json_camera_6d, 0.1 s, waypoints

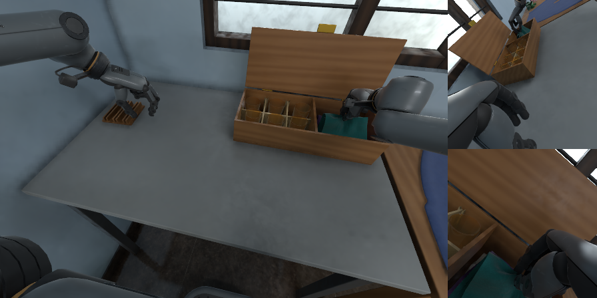R 390 -104 632, 4 50 87, 22 -85 48, 0, tips 17 43 122, 24 58 125, 6 56 124, -14 43 57. L -234 -107 566, 0 66 75, -94 25 -22, 31, tips 17 -23 123, 26 -70 125, 6 -70 125, -13 -41 67. Base. Head 12 49. Camera 509, 0 -66 -75
{"right": {"position": [0.390, -0.104, 0.632], "rotation": [-0.974, -0.175, 0.142, 0.223, -0.850, 0.478], "gripper": 0.000, "thumb": [0.017, 0.043, 0.122], "index": [0.024, 0.058, 0.125], "middle": [0.006, 0.056, 0.124], "ring": [-0.014, 0.043, 0.057]}, "left": {"position": [-0.234, -0.107, 0.566], "rotation": [0.334, 0.706, -0.625, -0.943, 0.248, -0.224], "gripper": 0.031, "thumb": [0.017, -0.023, 0.123], "index": [0.026, -0.070, 0.125], "middle": [0.006, -0.070, 0.125], "ring": [-0.013, -0.041, 0.067]}, "base": [0.000, 0.000, 0.000], "head": [0.202, 0.851]}

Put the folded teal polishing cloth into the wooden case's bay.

{"right": {"position": [0.397, -0.109, 0.669], "rotation": [-0.974, -0.177, 0.141, 0.223, -0.856, 0.467], "gripper": 0.000, "thumb": [0.020, 0.064, 0.112], "index": [0.024, 0.044, 0.119], "middle": [0.006, 0.045, 0.118], "ring": [-0.013, 0.042, 0.057]}, "left": {"position": [-0.233, -0.107, 0.567], "rotation": [0.337, 0.704, -0.625, -0.942, 0.250, -0.225], "gripper": 0.031, "thumb": [0.017, -0.023, 0.123], "index": [0.025, -0.070, 0.125], "middle": [0.006, -0.070, 0.125], "ring": [-0.013, -0.041, 0.067]}, "base": [0.000, 0.000, 0.000], "head": [0.203, 0.848]}
